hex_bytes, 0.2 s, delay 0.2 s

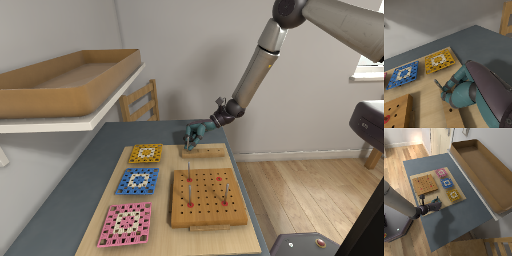R -22 415 603, -41 62 -67, -85 0 52, 0, tips 15 36 124, 17 51 125, 6 44 68, -9 40 61, -20 40 55. Base. Camera 1263, -1 49 87, 100 1 0

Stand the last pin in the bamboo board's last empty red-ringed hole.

8568067BF800800800FFF8008008008008008008008017E180580B7F27FC80A7F3800800800
